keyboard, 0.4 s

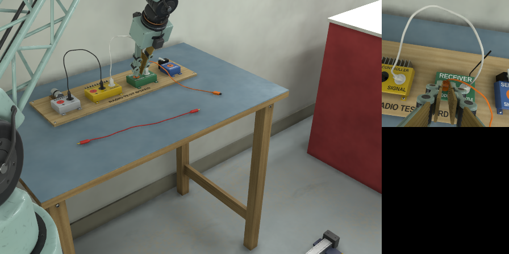R -193 704 1536, -29 89 36, 76 -1 65, 13. Camera 783, 0 53 85, 100 0 0

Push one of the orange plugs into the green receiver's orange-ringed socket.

> f13 x13
